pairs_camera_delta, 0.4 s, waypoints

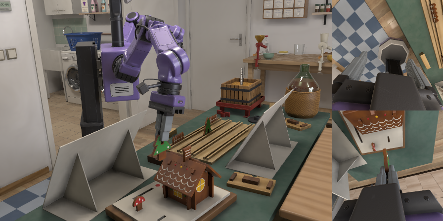R -12 73 894, -15 98 14, 71 20 -67, 8. L 71 -252 1888, 4 96 29, 19 27 -94, 94. Camera 625, -4 -96 -29

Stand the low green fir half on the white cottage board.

R: position x=-2 y=+130 z=+18 rotation rx=-1.1 ry=+0.1 rz=-0.3 grip=+1 | L: position x=+0 y=+1 z=+0 rotation rx=+0.0 ry=+0.0 rz=+0.1
